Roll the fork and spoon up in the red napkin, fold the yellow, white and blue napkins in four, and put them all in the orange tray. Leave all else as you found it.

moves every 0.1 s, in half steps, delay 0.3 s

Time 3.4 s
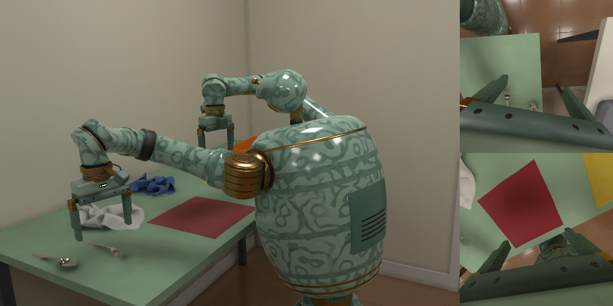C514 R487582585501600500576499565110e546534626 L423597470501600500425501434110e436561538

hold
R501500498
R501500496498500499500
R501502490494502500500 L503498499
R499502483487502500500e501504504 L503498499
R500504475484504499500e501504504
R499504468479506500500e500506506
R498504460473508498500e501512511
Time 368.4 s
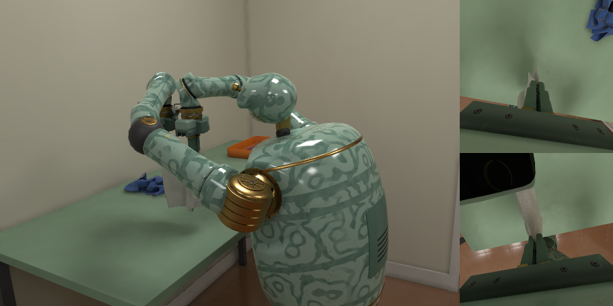C514 R470578551500600500553500585003e522532601 L444578570493600505554500584004e446547499

hold
hold
hold
hold
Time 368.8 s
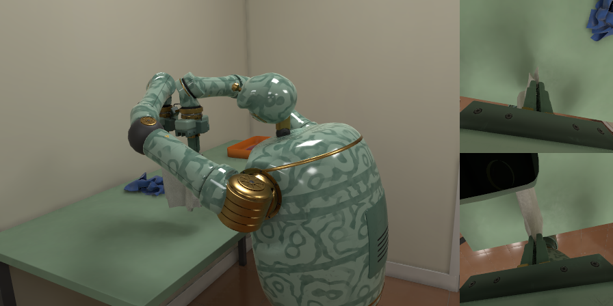C514 R470578551500600500553500585003e522532601 L444578570493600505554500584004e446547499

hold
hold
hold
hold
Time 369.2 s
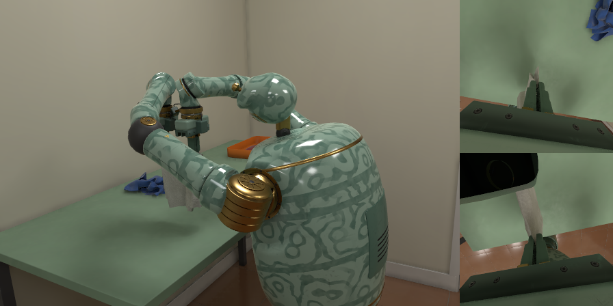C514 R470578551500600500553500585003e522532601 L443578570493600505554500584004e446547499

hold
B500498500
B500495500
B500491500
B500487500
B499482500
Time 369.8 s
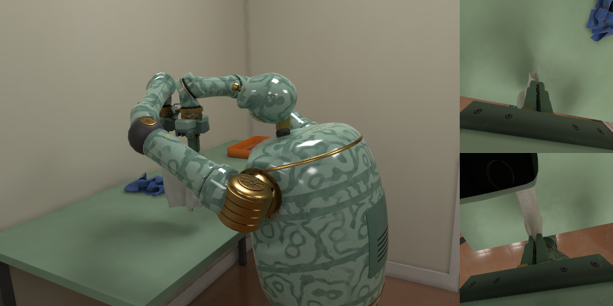C514 R471578551500600500553500585003e522532602 L444578570493600505554500584004e447547499

B499478500
L502498501 B499474500
B500470500
B500467500
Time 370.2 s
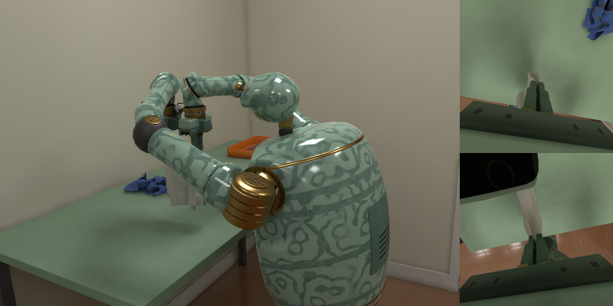C514 R475578557500600500553500585003e526532608 L448578576493600505554500584004e451547505

B499463500
B499459500
B499455500
B499452500
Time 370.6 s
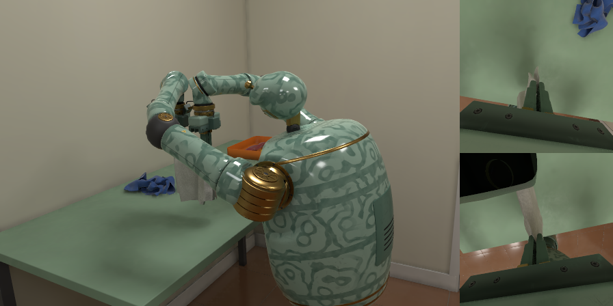C514 R482578569500600500553500585003e534532619 L455578588493600505554500584004e458547517

B499449500
B499447501
B499444501
B499441500
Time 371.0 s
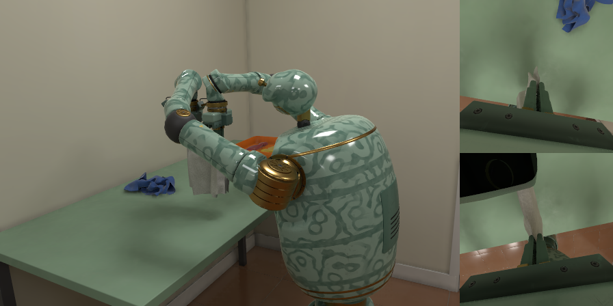C514 R493578586500600500553500585003e545532636 L466578605493600505554500584004e469547534

B499439500
B498437500
B498435500
B499433500
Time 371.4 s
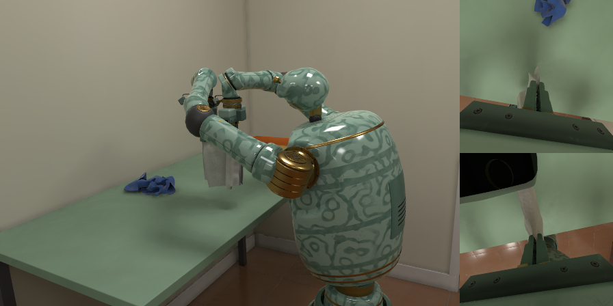C514 R505578604500600500553500585003e558532657 L478578623493600505554500584004e483547554

B499432500
B498430500
B498430500
B499429501
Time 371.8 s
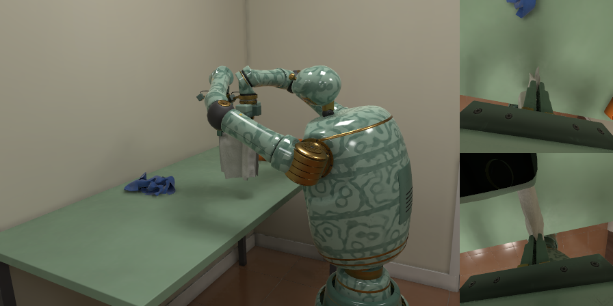C514 R522578629500600500553500585003e573532680 L495578649493600505554500584004e498547577

R502498501 B499430500
B499429500
B498429500
B498431500
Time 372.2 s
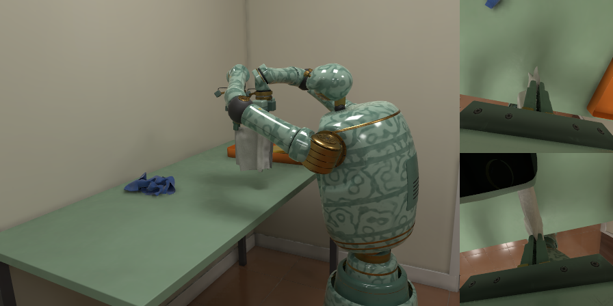C514 R538578654500600500553500585003e589532705 L511578673493600505553500585004e514547602

B498431500
B499432500
B499433501
B499435501
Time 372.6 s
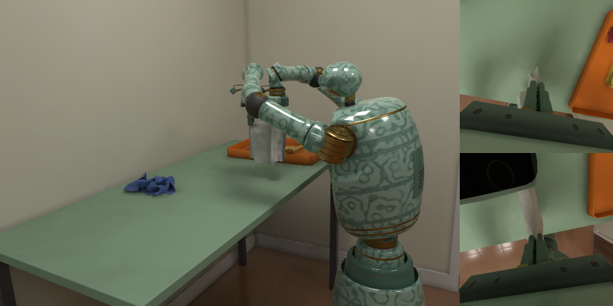C514 R553578676500600500553500585003e606532729 L526578695493600505553500585004e531547627

B499437500
B499440500
B498441500
B498444500
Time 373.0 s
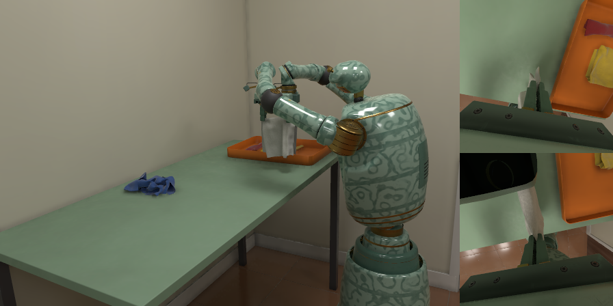C514 R568578700500600500553500585003e621532753 L541578719493600505553500585004e546547650

B499446500
B499448500
B499451500
B499455500
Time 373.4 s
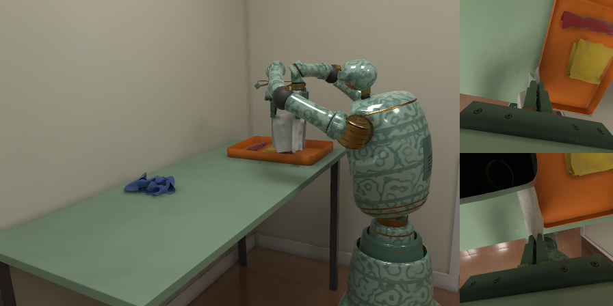C514 R582578720500600500553500585003e634532773 L554578739493600505553500585004e559547670

B499459500
B499463500
B500465500
B500469500
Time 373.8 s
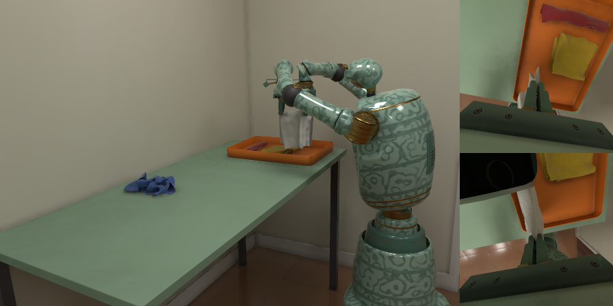C514 R594578739500600500553500585003e645532789 L567578758493600505553500585004e570547686

B499474500
B499478500
B500482501
B500485500
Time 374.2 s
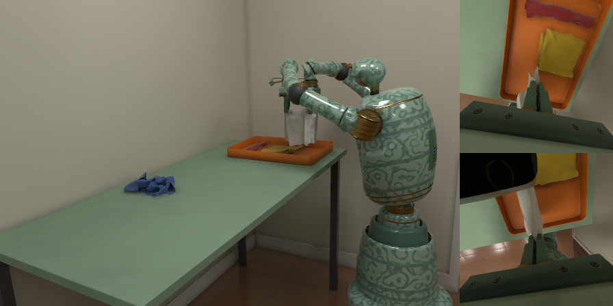C514 R600578749500600500553500585003e652532800 L573578768493600505553500585004e577547697

B500490500
B500494500
hold
hold
